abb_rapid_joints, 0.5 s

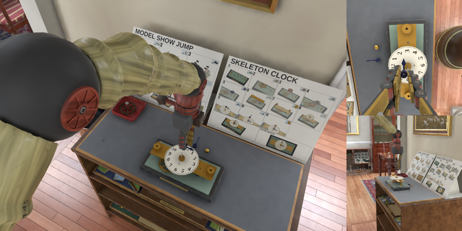R joints 5 21 30 81 0 47 85, 653 -55 179, 2 0 -100, -100 1 -2, 14. Torso joints 259. Base. Camera 200 -225 895, 58 27 -77, 44 -90 1
MoveAbsJ [5.3,21.1,30.5,80.6,0.3,46.6,85.3], vmax, fine, tool0;
g_MoveTo 13.5;
Set_torso [259.5];
Set_base [0.0,0.0,0.0];

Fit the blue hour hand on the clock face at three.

MoveAbsJ [4.9,21.4,32.0,81.9,-0.1,44.0,86.2], vmax, fine, tool0;
g_MoveTo 8.2;
Set_base [0.1,0.0,0.0];
